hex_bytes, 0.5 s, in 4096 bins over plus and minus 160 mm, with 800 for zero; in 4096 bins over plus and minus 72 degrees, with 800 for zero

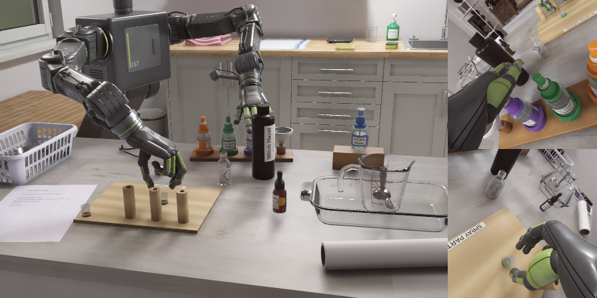R -153 450 1094, -1 100 0, 100 1 6, 33, tips 15 23 124, 24 71 125, 6 71 125, -10 40 66, -21 39 60. L 61 444 1418, 3 99 -16, -7 16 98, 29, tips 56 -104 74, 27 -143 97, 5 -153 102, -17 -145 97, -40 -122 85. Base. Camera 512, -1 32 95, 100 3 0

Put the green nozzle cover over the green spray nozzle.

8148148F4800800800A81800800800800800800800800800800800800800800800800800800800800800B23800800800800800800800800800800800800800800800800800800
